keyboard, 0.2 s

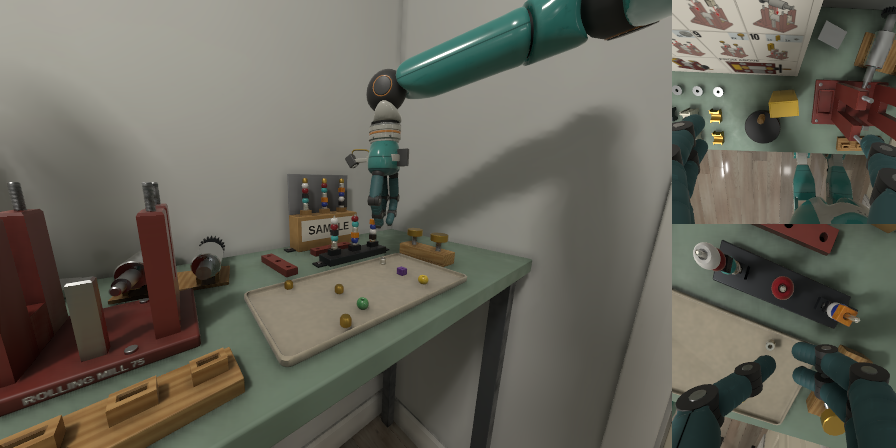R 93 72 449, 0 100 0, 50 0 87, 13, tips 0 -16 146, 12 15 147, -12 15 146. L -421 -135 124, 0 100 0, 83 0 56, 126, tips 0 75 145, 12 -74 147, -12 -74 147. Base. Head -34 10. Camera 944, 0 18 98, 100 0 0

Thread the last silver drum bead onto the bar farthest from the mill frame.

R> d1 f12 s9 e8 x1
